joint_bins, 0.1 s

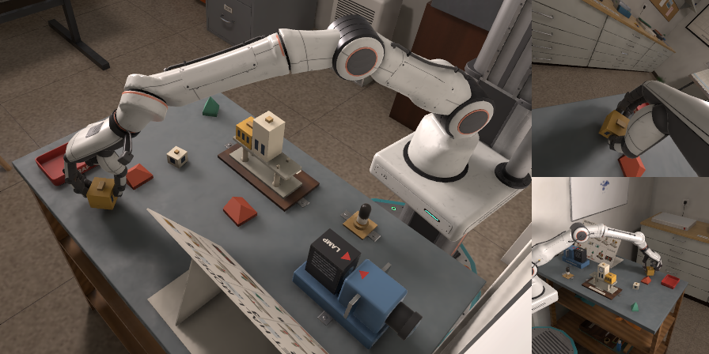R joints 25 54 53 -28 45 15, 824 -370 53, 0 1 -100, 74 -67 0, 47, tips 22 32 176, 34 100 178, 9 100 178, -14 57 87, -30 57 78. Torso joints 429. Camera 964 373 849, -44 -52 -73, -80 60 6

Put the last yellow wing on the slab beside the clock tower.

125 130 114 113 148 140 60 128 128 128 128 128 128 128 128 128 128 128 127 128 128 127 128
